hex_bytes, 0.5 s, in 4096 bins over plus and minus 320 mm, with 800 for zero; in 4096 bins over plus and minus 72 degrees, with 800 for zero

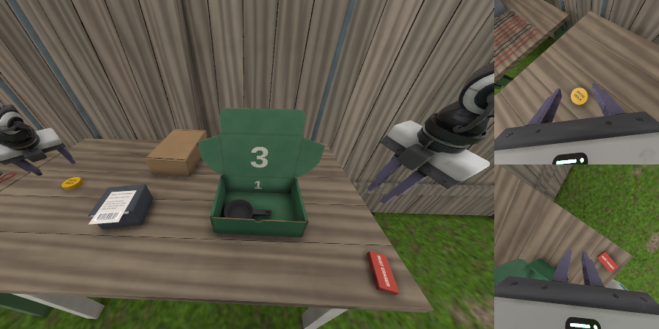R 333 310 278, 1 98 18, 39 16 -91, 26. L -685 369 457, -42 83 37, 68 1 74, 78. Base. Camera 472, 0 62 78, 100 0 0

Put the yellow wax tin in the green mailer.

800800800800800800CBA6FD80F98B7F68187FB63D800800800
